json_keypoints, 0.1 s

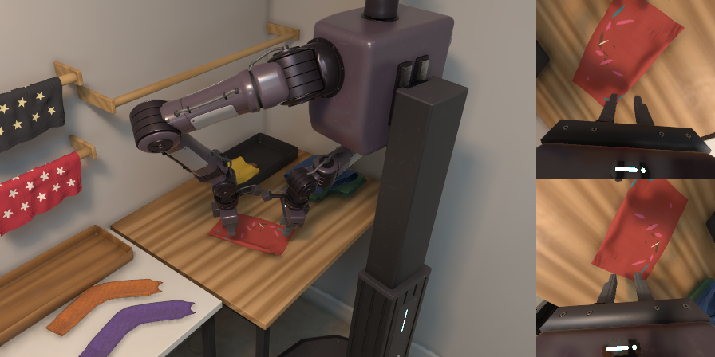R 241 69 874, 31 -4 -95, 83 -47 29, 31. L 341 196 875, 17 -23 -96, -84 48 -27, 30. Base. Camera -626 895 1822, 63 -55 -54, -64 -77 3
{"right": {"points": [203.4, 72.8, 988.4, 219.7, 80.5, 867.0, 262.4, 56.5, 882.0]}, "left": {"points": [320.1, 223.4, 989.8, 320.1, 208.1, 868.2, 362.0, 184.2, 881.5]}, "base": [0.0, 0.0, 0.000]}

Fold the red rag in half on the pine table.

{"right": {"points": [213.5, 55.0, 989.2, 224.6, 63.0, 867.2, 270.5, 44.8, 881.0]}, "left": {"points": [302.2, 210.3, 989.9, 300.0, 196.7, 867.8, 347.9, 177.7, 880.6]}, "base": [0.0, -0.1, 0.000]}
